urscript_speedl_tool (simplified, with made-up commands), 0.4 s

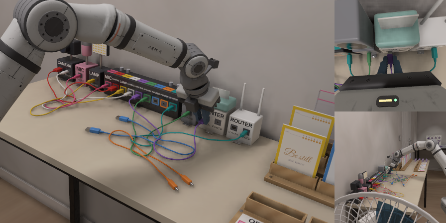R 139 458 985, 27 88 39, 83 0 -56, 15. Camera 508, 3 41 91, 100 -8 0

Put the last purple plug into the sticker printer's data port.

speedl(in_tool([0.023, -0.001, 0.012, 0.00, 0.00, 0.00]), a=5)
rq_move(255)
